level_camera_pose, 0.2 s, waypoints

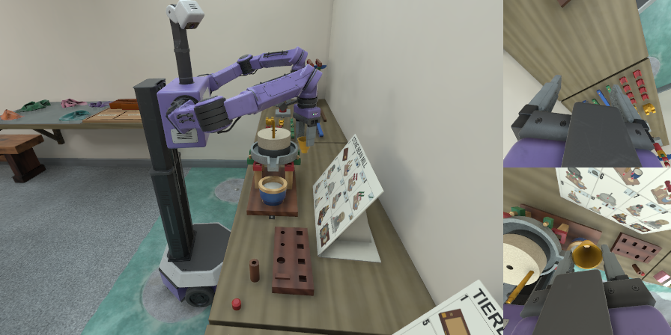R 176 371 882, 0 100 -1, 40 0 -91, 53. L 213 351 1343, 0 100 0, -66 0 75, 94. Base. Camera 1434, -2 47 88, 100 4 0
R544593471500600499540500409053 L553588586500600500434500575094 B500500500

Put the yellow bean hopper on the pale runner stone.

R539586488500600500540500409048
